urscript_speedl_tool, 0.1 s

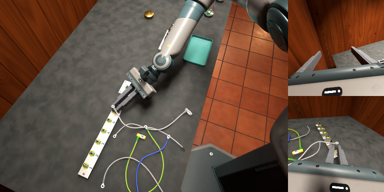R -115 687 324, -72 50 -48, -56 -1 83, 13. L -200 395 -91, -80 14 59, 59 1 80, 128. Camera 723, 0 88 48, 100 0 0

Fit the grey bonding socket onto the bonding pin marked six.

speedl(in_tool([0.000, 0.000, -0.001, 0.00, 0.00, 0.00]), a=5) # right
rq_move(254) # right
speedl(in_tool([0.000, 0.001, 0.000, 0.00, 0.00, 0.00]), a=5) # left
rq_move(0) # left
